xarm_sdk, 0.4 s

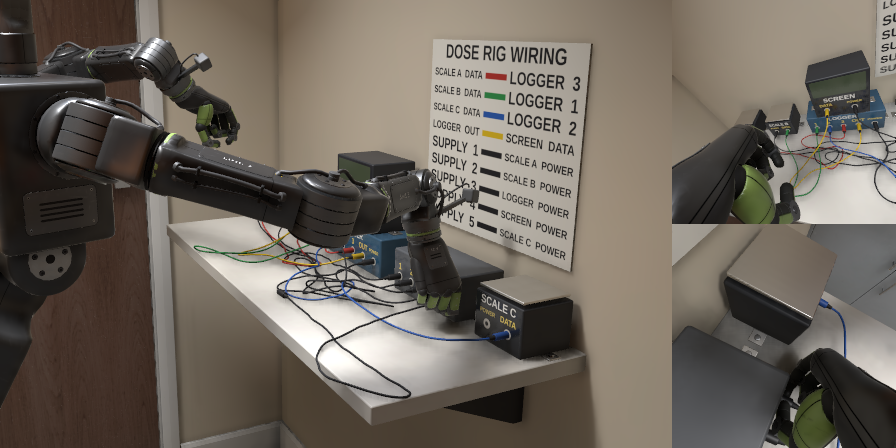R 586 -375 24, 31 35 -89, -29 -85 -43, 0, tips 17 37 106, 18 56 108, 7 45 63, -10 42 56, -22 41 51. L 457 101 265, 12 -20 -97, -97 -25 -7, 10, tips 17 -29 106, 17 -65 108, 6 -43 74, -10 -40 66, -21 -39 59. Base. Camera -401 -1177 504, 65 71 -25, 74 -67 1
right.set_servo_cartesian([585.7, -375.0, 23.8, -153.8, -9.3, -23.4])
right.set_gripper_position(0)
right.move_thumb(17.2, 36.5, 105.9)
right.move_index(18.5, 55.9, 108.4)
right.move_middle(6.6, 45.3, 62.7)
right.move_ring(-10.0, 42.3, 56.2)
right.move_little(-21.7, 41.3, 50.8)
left.set_servo_cartesian([457.0, 100.5, 265.4, -175.7, -12.9, -76.6])
left.set_gripper_position(90)
left.move_thumb(17.3, -29.1, 106.5)
left.move_index(17.4, -65.3, 108.0)
left.move_middle(6.1, -43.3, 73.7)
left.move_ring(-9.6, -40.4, 65.6)
left.move_little(-21.2, -39.1, 59.2)
base.move(0.0, 0.0, 0.0)

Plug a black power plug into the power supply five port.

right.set_servo_cartesian([597.7, -376.5, 25.2, -154.0, -7.2, -28.2])
right.set_gripper_position(3)
right.move_thumb(21.7, 59.8, 88.8)
right.move_index(24.6, 31.8, 88.9)
right.move_middle(6.6, 44.5, 63.2)
right.move_ring(-10.5, 41.8, 56.8)
right.move_little(-21.3, 41.3, 50.7)
left.set_servo_cartesian([457.2, 100.4, 265.1, -175.8, -12.9, -76.6])
left.move_thumb(16.5, -28.6, 105.9)
left.move_index(17.3, -64.9, 108.0)
left.move_middle(5.8, -43.5, 73.7)
left.move_ring(-9.6, -40.4, 65.8)
left.move_little(-20.9, -39.2, 59.5)
base.move(-0.1, 0.0, 0.0)
